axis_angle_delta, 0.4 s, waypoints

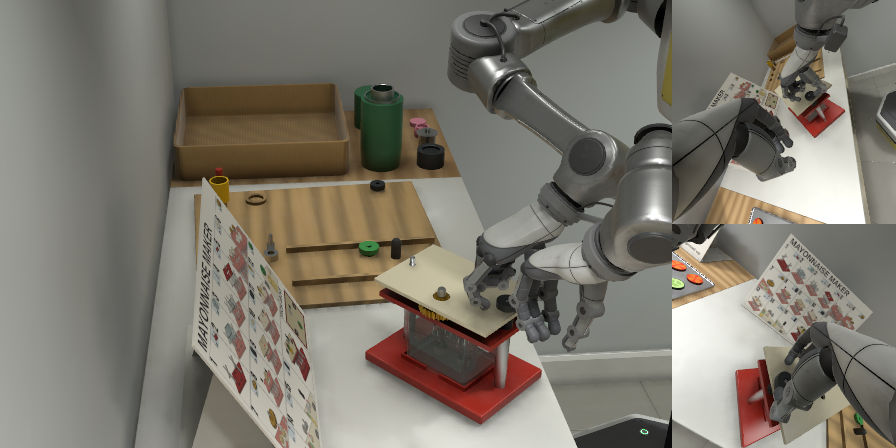R 606 178 161, 2 -2 -100, 96 -29 2, 24, tips 15 23 122, 17 79 124, 7 47 80, -11 43 71. L 654 358 248, 0 0 -100, -22 98 0, 14, tips 16 -35 134, 25 -66 135, 6 -66 135, -11 -66 131. Base. Camera 1283 1121 925, -36 -80 -49, -91 41 0

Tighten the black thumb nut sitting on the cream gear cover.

right position: 0.0 -0.1 1.3; rotation: 0.01 0.02 1.00 26.6; gripper: 2.4; thumb: 0.0 0.0 0.0; index: -0.1 0.1 0.0; middle: 0.0 0.0 -0.1; ring: 0.0 0.1 0.0
left position: 0.0 0.1 0.0; gripper: 1.4; thumb: 0.0 0.0 0.0; index: 0.0 0.0 0.0; middle: 0.0 0.0 0.0; ring: 0.0 0.0 0.0
base: 0.0 0.0 0.0
